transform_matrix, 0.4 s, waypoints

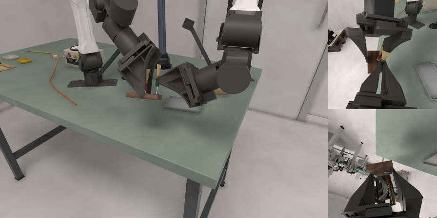R 425 -87 128, 52 55 -65, -85 28 -44, 49. L 414 -42 157, -29 -82 -50, -75 52 -41, 8. Camera 900 -83 363, -85 9 -51, 10 100 1
right matrix: 0.061 -0.854 0.517 0.425 -0.785 0.278 0.553 -0.087 -0.616 -0.440 -0.653 0.128; gripper: 0.049
left matrix: -0.594 -0.751 -0.288 0.414 -0.258 0.517 -0.816 -0.042 0.762 -0.410 -0.501 0.157; gripper: 0.008

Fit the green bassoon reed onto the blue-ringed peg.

right matrix: 0.063 -0.854 0.516 0.425 -0.784 0.278 0.555 -0.087 -0.618 -0.440 -0.652 0.128; gripper: 0.039
left matrix: -0.610 -0.744 -0.272 0.415 -0.263 0.514 -0.816 -0.042 0.748 -0.426 -0.509 0.154; gripper: 0.004
